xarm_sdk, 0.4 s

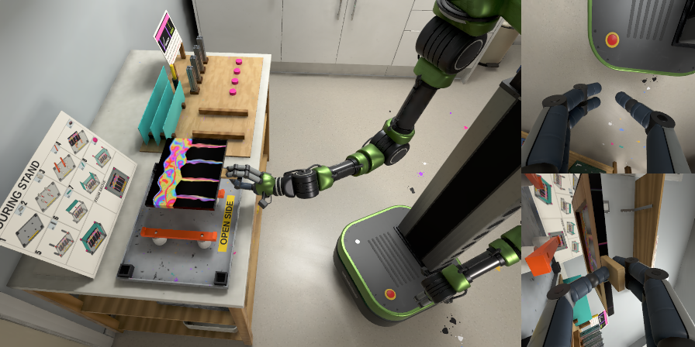R 685 -276 935, 82 -41 40, -36 19 91, 2, tips 0 -6 139, 12 14 147, -12 13 147. L 147 223 497, 4 0 -100, -100 0 -4, 20, tips 0 19 145, 12 -18 146, -12 -18 146. Base. Camera 795 295 1748, -20 -54 -82, -93 37 -2
right.set_servo_cartesian([684.8, -276.1, 934.8, 66.2, 0.3, 62.9])
right.set_gripper_position(15)
right.move_thumb(0.0, -5.7, 139.4)
right.move_index(11.5, 13.6, 147.2)
right.move_middle(-11.5, 13.4, 147.4)
left.set_servo_cartesian([146.8, 223.2, 496.6, -177.4, 0.0, -90.0])
left.set_gripper_position(133)
left.move_thumb(0.0, 19.1, 145.3)
left.move_index(11.5, -17.8, 146.5)
left.move_middle(-11.5, -17.8, 146.5)
base.move(0.0, 0.0, 0.0)

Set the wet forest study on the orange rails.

right.set_servo_cartesian([735.1, -199.6, 907.7, 65.8, 0.4, 63.2])
right.set_gripper_position(0)
right.move_thumb(0.0, 3.5, 138.2)
right.move_index(11.5, -19.3, 125.2)
right.move_middle(-11.5, -19.5, 125.4)
left.set_servo_cartesian([146.7, 223.2, 496.6, -177.4, 0.0, -90.0])
left.set_gripper_position(134)
left.move_thumb(0.0, 19.6, 146.1)
left.move_index(11.5, -17.6, 147.0)
left.move_middle(-11.5, -17.6, 147.0)
